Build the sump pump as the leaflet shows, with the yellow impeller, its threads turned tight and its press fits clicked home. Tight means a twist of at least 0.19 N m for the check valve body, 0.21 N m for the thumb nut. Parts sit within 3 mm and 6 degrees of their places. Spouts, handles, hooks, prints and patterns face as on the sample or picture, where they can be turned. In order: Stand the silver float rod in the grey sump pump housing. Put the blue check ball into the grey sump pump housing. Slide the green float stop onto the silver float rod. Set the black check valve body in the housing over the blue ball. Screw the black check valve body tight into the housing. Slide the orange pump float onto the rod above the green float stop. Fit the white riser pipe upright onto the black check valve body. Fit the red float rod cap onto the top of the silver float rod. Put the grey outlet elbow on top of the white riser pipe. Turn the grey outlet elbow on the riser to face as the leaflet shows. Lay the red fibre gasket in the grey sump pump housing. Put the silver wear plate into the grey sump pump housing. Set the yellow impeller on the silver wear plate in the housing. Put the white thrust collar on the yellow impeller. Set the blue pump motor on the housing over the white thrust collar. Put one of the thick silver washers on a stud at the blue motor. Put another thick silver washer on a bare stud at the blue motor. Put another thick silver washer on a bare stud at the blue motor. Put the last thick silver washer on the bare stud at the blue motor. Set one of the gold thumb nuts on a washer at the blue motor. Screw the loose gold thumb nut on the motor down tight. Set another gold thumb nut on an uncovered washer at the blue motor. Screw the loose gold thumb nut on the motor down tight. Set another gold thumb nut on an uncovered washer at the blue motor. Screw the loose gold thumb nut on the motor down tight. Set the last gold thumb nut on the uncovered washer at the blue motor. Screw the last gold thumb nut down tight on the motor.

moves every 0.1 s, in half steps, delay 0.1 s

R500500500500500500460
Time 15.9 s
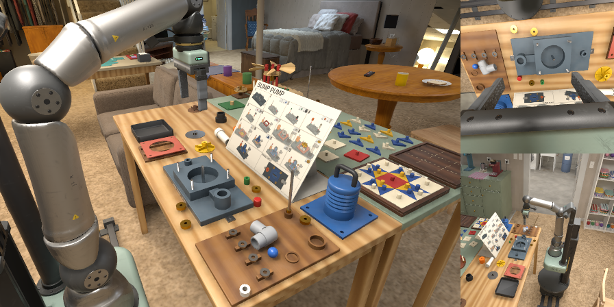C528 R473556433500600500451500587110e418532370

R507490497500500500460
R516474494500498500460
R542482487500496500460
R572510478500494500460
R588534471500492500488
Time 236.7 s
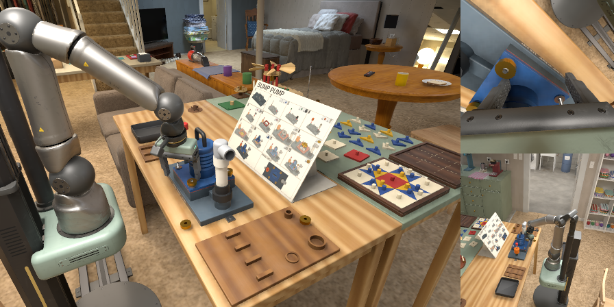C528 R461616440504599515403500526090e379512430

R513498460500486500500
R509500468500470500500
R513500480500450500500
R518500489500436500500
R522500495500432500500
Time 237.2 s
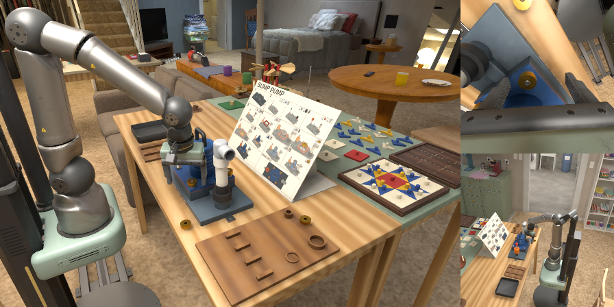C528 R465616432499599516400500497090e387512429

R518500495500438500500
R510500496500462500500
hold
hold
hold
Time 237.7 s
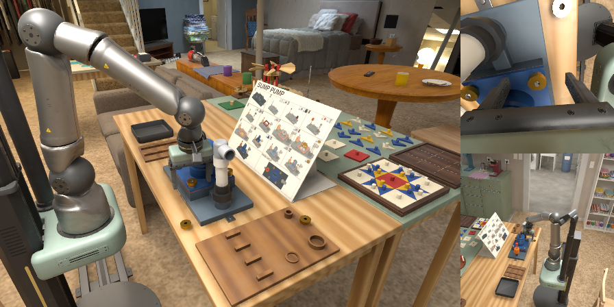C528 R468616431493599515408499462090e394513428

R500500500500500500460
R500500500500500500460
R502500500500500500460
R500500500500502500460
R500500500500500500460
R500500500500500500490
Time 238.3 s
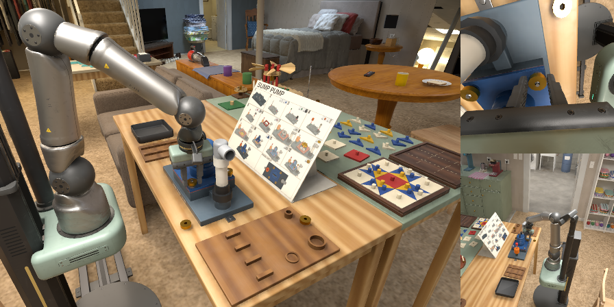C528 R468616431493599515408499462029e394513428

R500500500500500498490
R500500500500500498490
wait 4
R500500500500522500500
R500500500500544500500
R500500500500558500500
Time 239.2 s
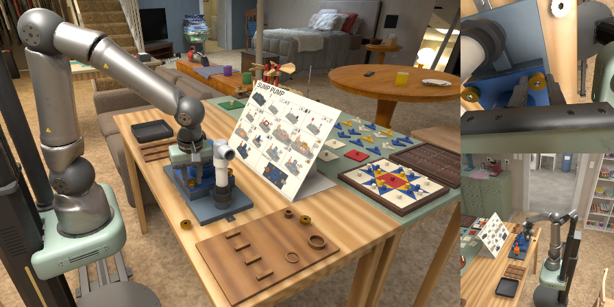C528 R468616431495599515405500468029e393512428

R500500500500566500500
R500500500500568500500
R500500500500568500500
R500500500500570500500
R500500500500570500500
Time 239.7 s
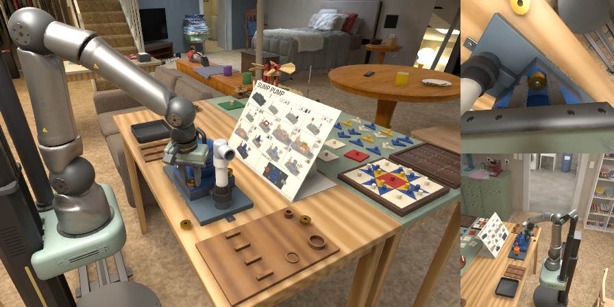C528 R468616431504599515404500528029e388512428

R500500500500568500500
R500500500500568500500
R500500500500560500500
R500500500500548500500
R500500500500528500500
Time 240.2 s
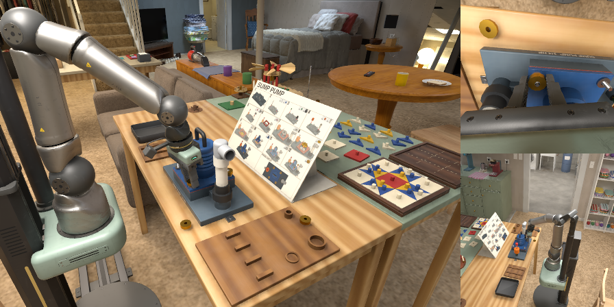C528 R468616431513599510440500580029e383512429

R500500500500510500500
hold
hold
R500500500500500500510
R500500500500500500509
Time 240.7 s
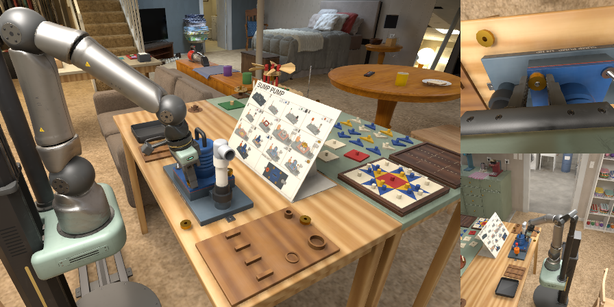C528 R468616431514599508450500587029e382512430

hold
hold
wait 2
R500500500500478500500
R500500500500456500500
R500500500500442500500
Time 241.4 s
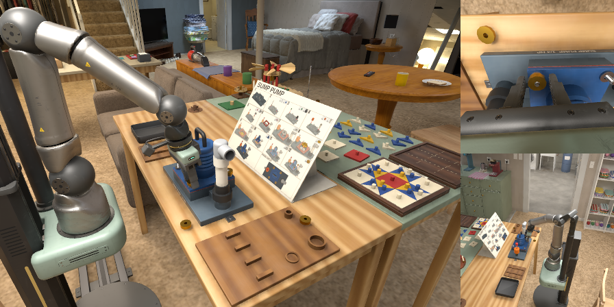C528 R468616431513599510441500580038e383512429

R500500500500434500500
R500500500500430500500
R500500500500430500500
R500500500500432500500
R500500500500432500500
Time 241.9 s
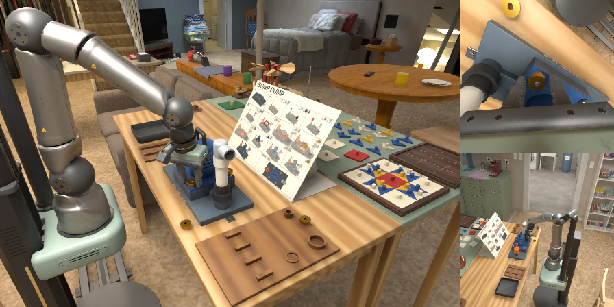C528 R468616431504599515405500530038e387512428

R502500500500430500500
R500500500500432500500
R500500500500440500500
R500500500500452500500
R500500500500472500500
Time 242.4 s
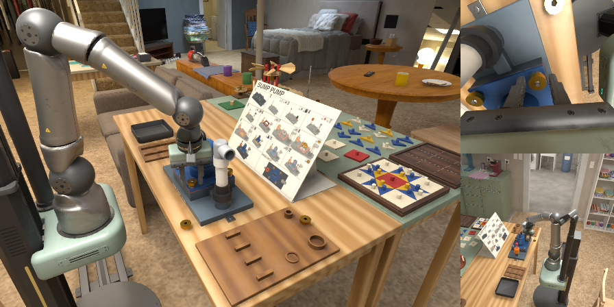C528 R468616431495599515405499469038e393512428

hold
hold
R500500500500500500462
hold
hold
hold
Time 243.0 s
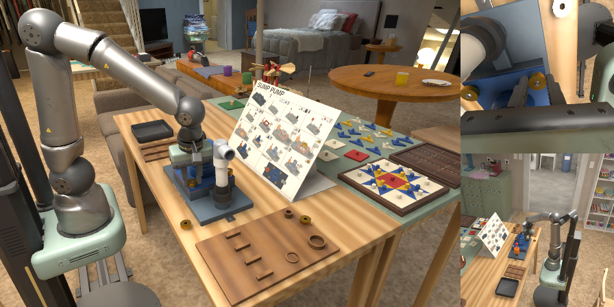C528 R468616431493599515408499462029e394513428

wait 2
R500500500500518500500
R500500500500536500500
R500500500500550500500
R500500500500556500500
R500500500500552500500
